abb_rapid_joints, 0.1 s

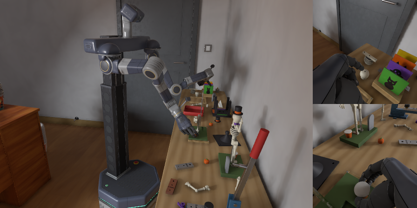R joints -3 90 -143 84 38 -61 -170, 556 -17 42, 45 41 -79, 64 -77 -4, 26, tips 15 25 124, 24 66 125, 6 65 125, -10 43 56, -22 42 51. L joints 35 39 16 70 -63 -90 126, 321 697 152, 12 69 -72, 98 -18 0, 60, tips 15 5 124, 15 -98 125, 6 -43 75, -10 -41 67, -22 -39 60. Torso joints 607. Base. Camera 1001 -1088 648, -52 78 -35, 83 56 1
T_ROB_R: MoveAbsJ [-3.5,89.6,-142.9,84.1,37.5,-61.2,-169.8], vmax, fine, tool0;
T_ROB_R: g_MoveTo 25.7;
T_ROB_R: Set_thumb [15.2,24.9,124.3];
T_ROB_R: Set_index [23.9,65.9,125.2];
T_ROB_R: Set_middle [6.2,65.3,125.0];
T_ROB_R: Set_ring [-10.0,43.0,55.8];
T_ROB_R: Set_little [-21.8,41.5,50.7];
T_ROB_L: MoveAbsJ [34.9,39.2,15.7,69.6,-63.2,-89.5,126.4], vmax, fine, tool0;
T_ROB_L: g_MoveTo 60.2;
T_ROB_L: Set_thumb [15.3,4.7,124.4];
T_ROB_L: Set_index [15.4,-97.6,125.2];
T_ROB_L: Set_middle [6.4,-43.2,74.7];
T_ROB_L: Set_ring [-9.7,-40.5,66.7];
T_ROB_L: Set_little [-21.5,-38.9,59.8];
Set_torso [607.0];
Set_base [0.0,0.0,0.0];

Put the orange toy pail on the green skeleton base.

T_ROB_R: g_MoveTo 29.8;
T_ROB_R: Set_thumb [15.2,22.9,124.3];
T_ROB_R: Set_index [23.9,68.9,125.1];
T_ROB_R: Set_middle [6.2,68.3,125.0];
T_ROB_R: Set_ring [-10.2,43.3,55.6];
T_ROB_R: Set_little [-21.4,41.5,50.7];
T_ROB_L: MoveAbsJ [33.5,41.5,15.1,60.9,-64.0,-88.5,133.4], vmax, fine, tool0;
T_ROB_L: g_MoveTo 43.7;
T_ROB_L: Set_thumb [15.3,-7.2,124.4];
T_ROB_L: Set_index [15.4,-84.6,125.2];
T_ROB_L: Set_middle [6.4,-43.2,74.6];
T_ROB_L: Set_ring [-9.7,-40.5,67.1];
T_ROB_L: Set_little [-21.4,-38.9,59.5];
Set_base [0.0,0.2,0.0];
